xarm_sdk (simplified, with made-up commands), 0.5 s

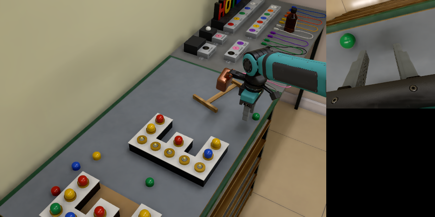R 638 -316 77, 0 0 -100, -7 100 0, 41. Camera 309 613 927, 46 -59 -66, -80 -60 -2
arm.set_servo_cartesian([637.8, -316.1, 77.4, 179.7, 0.2, -176.0])
arm.set_gripper_position(317)

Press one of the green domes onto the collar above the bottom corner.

arm.set_servo_cartesian([628.8, -383.6, 51.9, 180.1, 0.1, -176.0])
